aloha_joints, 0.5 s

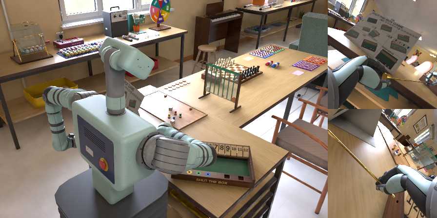R joints 62 5 -78 80 46 -72 79, 404 167 39, 0 0 -100, 79 62 0, 0, tips 13 37 104, 20 44 105, 6 43 105. L joints -10 83 -78 89 43 96 47, 176 457 45, 60 -77 -21, -79 -61 0, 16, tips 13 -25 105, 20 -55 105, 6 -54 105. Torso joints 303. Base. Camera -421 -702 973, 59 63 -50, 73 -68 1
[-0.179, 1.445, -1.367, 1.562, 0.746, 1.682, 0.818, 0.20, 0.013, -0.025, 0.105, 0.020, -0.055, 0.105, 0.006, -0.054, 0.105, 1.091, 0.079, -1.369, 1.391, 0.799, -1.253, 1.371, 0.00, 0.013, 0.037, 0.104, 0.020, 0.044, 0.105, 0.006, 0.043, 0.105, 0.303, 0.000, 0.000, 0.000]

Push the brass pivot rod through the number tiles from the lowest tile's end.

[-0.175, 1.447, -1.364, 1.587, 0.759, 1.664, 0.805, 0.02, 0.014, -0.032, 0.103, 0.019, -0.051, 0.104, 0.006, -0.052, 0.104, 1.084, 0.105, -1.367, 1.410, 0.801, -1.240, 1.362, 0.00, 0.013, 0.043, 0.102, 0.019, 0.041, 0.104, 0.005, 0.041, 0.103, 0.303, 0.000, 0.000, 0.000]
